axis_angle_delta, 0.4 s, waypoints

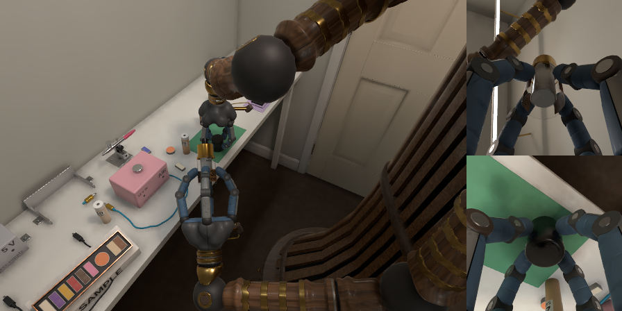R 528 -273 822, 0 2 -100, 55 83 2, 46, tips 0 -32 178, 32 0 179, 0 34 179, -33 0 179. L 501 50 1008, 16 -80 58, 8 -57 -82, 38, tips 0 28 178, 29 0 178, 0 -29 178, -28 0 178. Base. Camera 395 495 1548, 6 -69 -72, -99 -12 3

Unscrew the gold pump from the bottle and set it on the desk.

right position: 0.0 0.0 0.3; gripper: 5.8; thumb: 0.0 -0.7 0.1; index: 0.6 0.0 0.0; middle: 0.0 0.6 0.0; ring: -0.6 0.0 0.0
left position: 0.0 0.0 0.1; rotation: -0.82 -0.57 0.00 0.1; gripper: 2.3; thumb: -0.1 -2.7 -1.6; index: -4.1 0.1 -2.7; middle: 0.1 4.0 -2.6; ring: 3.7 -0.2 -2.4
base: 0.0 0.0 0.0
